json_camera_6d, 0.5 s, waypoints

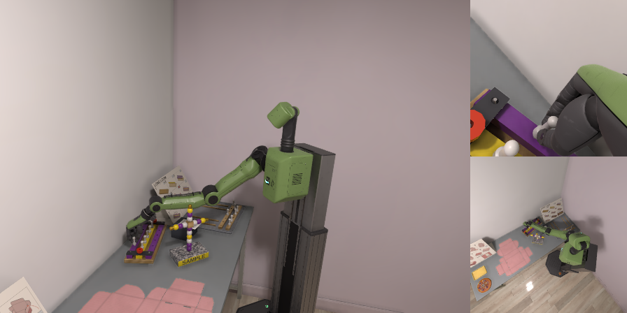R -513 428 1455, -7 96 26, -99 -3 -15, 0, tips 16 39 123, 16 58 125, 6 45 63, -10 43 56. Base. Camera 895, 6 -96 -26
{"arm": {"position": [-0.513, 0.428, 1.455], "rotation": [0.139, 0.271, -0.952, -0.988, -0.029, -0.153], "gripper": 0.000, "thumb": [0.016, 0.039, 0.123], "index": [0.016, 0.058, 0.125], "middle": [0.006, 0.045, 0.063], "ring": [-0.010, 0.043, 0.056]}, "base": [0.000, 0.000, 0.000]}

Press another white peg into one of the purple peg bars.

{"arm": {"position": [-0.513, 0.451, 1.461], "rotation": [0.146, 0.275, -0.950, -0.987, -0.020, -0.158], "gripper": 0.000, "thumb": [0.017, 0.048, 0.120], "index": [0.018, 0.048, 0.122], "middle": [0.006, 0.044, 0.064], "ring": [-0.010, 0.043, 0.056]}, "base": [0.000, 0.000, 0.000]}
